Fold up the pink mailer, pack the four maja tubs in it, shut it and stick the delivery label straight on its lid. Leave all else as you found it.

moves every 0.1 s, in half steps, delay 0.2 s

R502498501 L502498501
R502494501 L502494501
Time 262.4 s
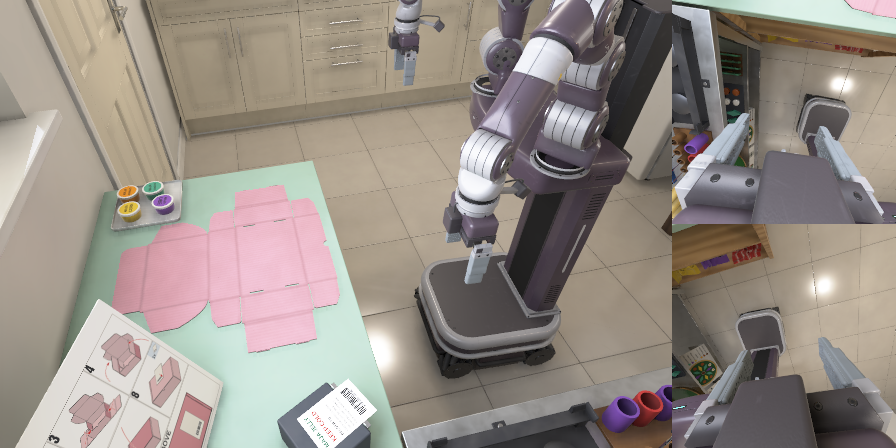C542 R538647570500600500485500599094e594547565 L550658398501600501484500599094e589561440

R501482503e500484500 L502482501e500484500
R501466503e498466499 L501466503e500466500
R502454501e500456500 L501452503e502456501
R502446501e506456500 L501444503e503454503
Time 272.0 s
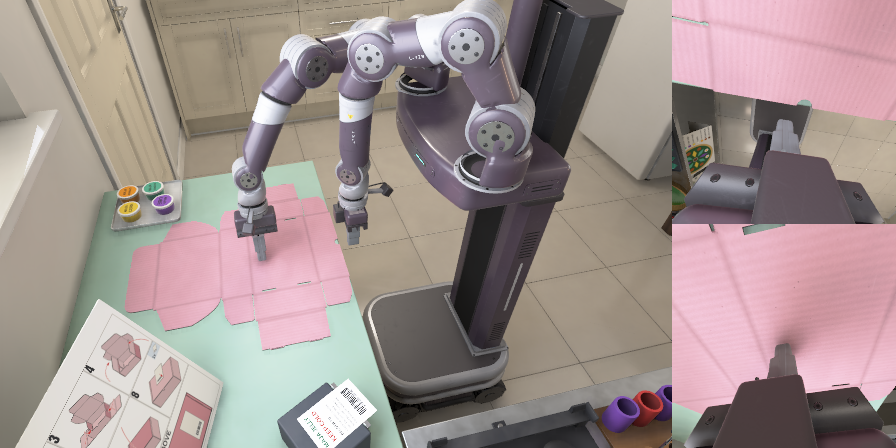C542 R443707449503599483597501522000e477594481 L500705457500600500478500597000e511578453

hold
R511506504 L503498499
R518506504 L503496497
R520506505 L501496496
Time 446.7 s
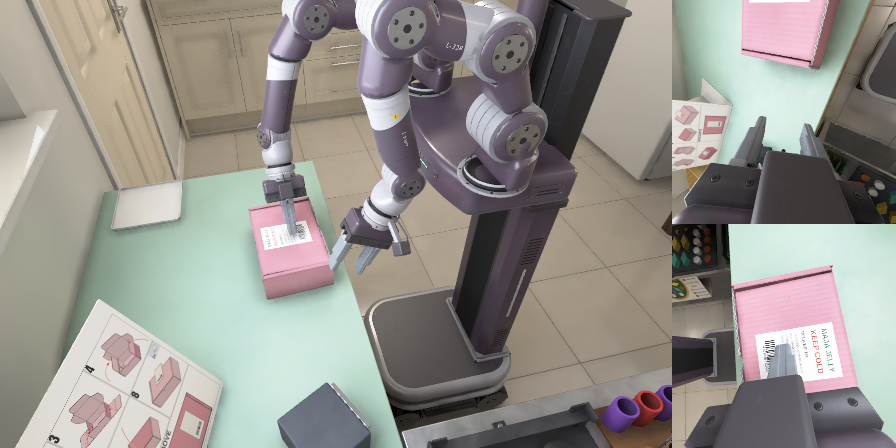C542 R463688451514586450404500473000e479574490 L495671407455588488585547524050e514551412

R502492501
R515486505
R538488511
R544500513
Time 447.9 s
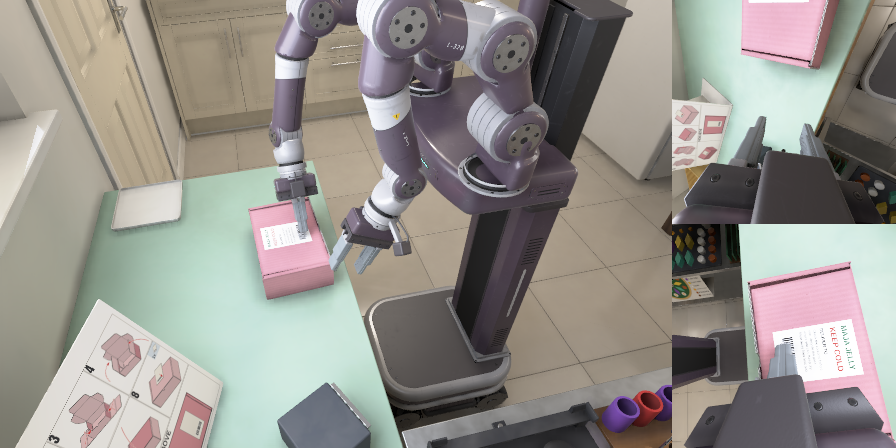C542 R469689453514586450404500473000e481573490 L495671407455588488585547524050e514551412

hold
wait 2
L499498504
L496500505
hold
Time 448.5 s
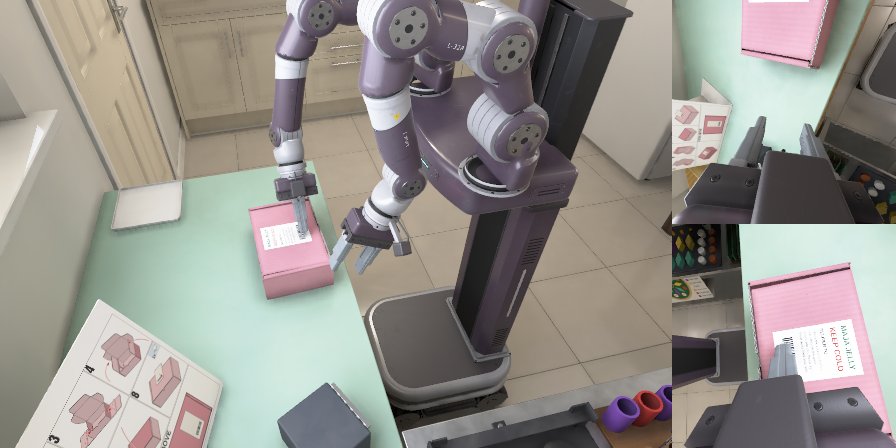C542 R469689453514585450404500473000e481573490 L495671407455588488585547524050e514551412

hold
hold
R501492503
R500474506
R498446525508504501500
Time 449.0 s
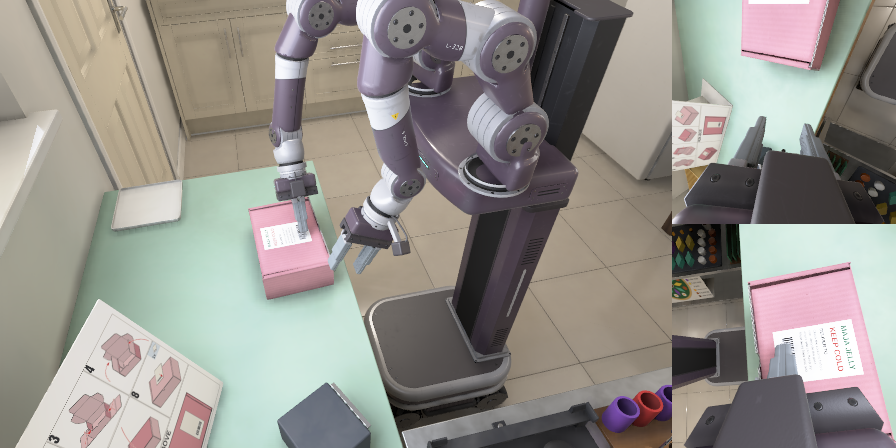C542 R469688453514586450404500473000e481572490 L495672407455588488585547524050e514551412

R498430550515508501510
R494438572516508501500
R492454586516508501510
R488466595517508500500
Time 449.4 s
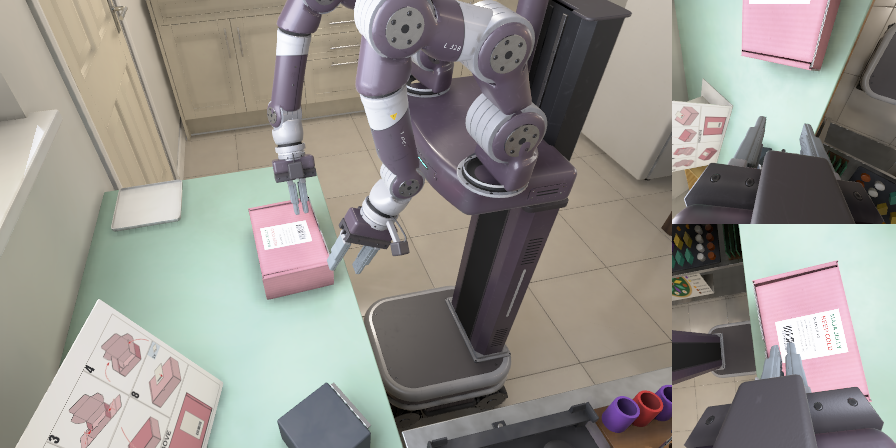C542 R468676462511589457403501478010e486559496 L495671407455588488585547524050e514551412

R487472599517508500510
R488476602517508500500 L502498501
R491478600519508500510
R490482602519508500500
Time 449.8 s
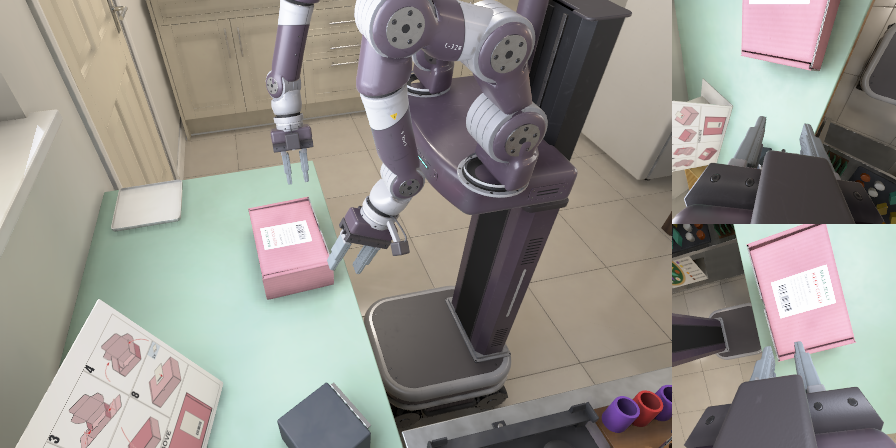C542 R465669486508594468401503485040e488550508 L495671407455588488585547524050e514551412

R490486596516508501510
R494492561513504500500
R499496523
hold
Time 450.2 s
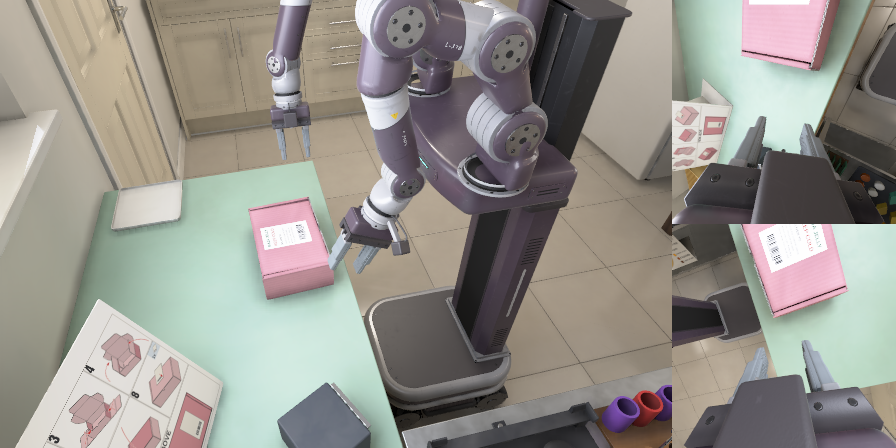C542 R463666501506597476401504489050e490547516 L495671407455588488585547524050e514551412

hold
hold
hold
hold
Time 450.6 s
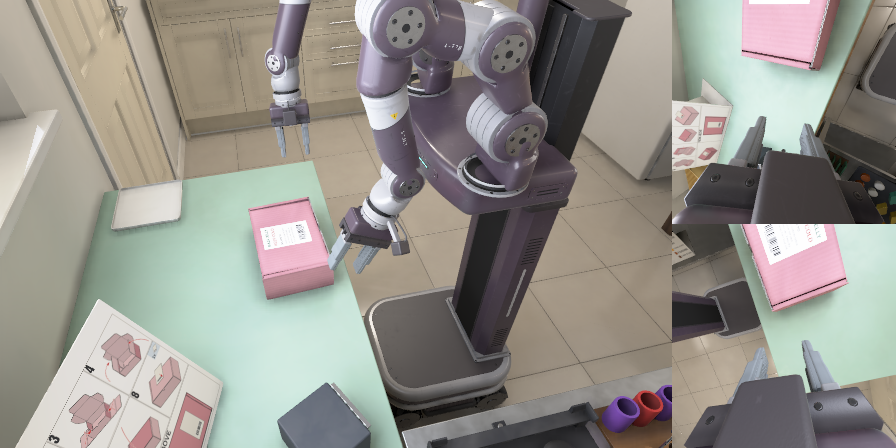C542 R463666501507597477401504489050e490546516 L495671407455588488585547524050e514551412

hold
hold
hold
hold
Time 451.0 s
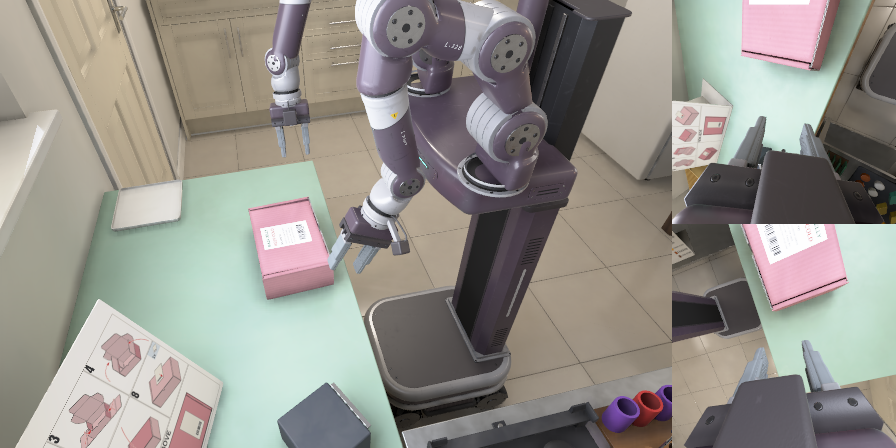C542 R463666501507597477401504489050e490546516 L495671407455588488585547524050e514551412

hold
hold
hold
hold
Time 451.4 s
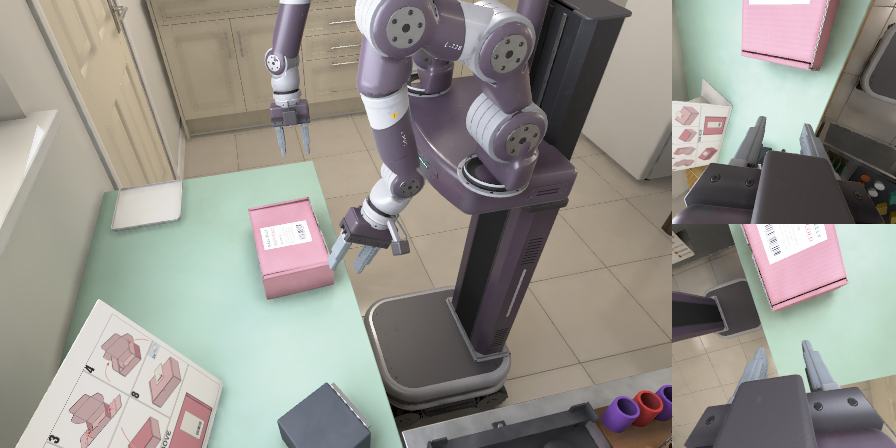C542 R463666501507597477401504489050e490546516 L495671407455588488585547524050e514551412

done
